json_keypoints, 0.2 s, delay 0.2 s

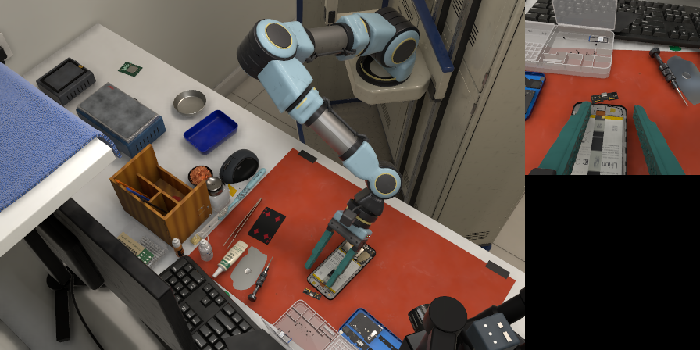R 695 -384 793, 49 -59 -64, -77 -63 0, 51. Camera 1209 -512 1892, -58 2 -81, 10 99 -5
{"arm": {"points": [636.7, -312.9, 870.3, 722.5, -361.5, 793.2, 667.6, -406.5, 793.2]}}

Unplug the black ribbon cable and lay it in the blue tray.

{"arm": {"points": [641.3, -319.1, 859.4, 727.0, -367.6, 782.2, 672.1, -412.6, 782.1]}}
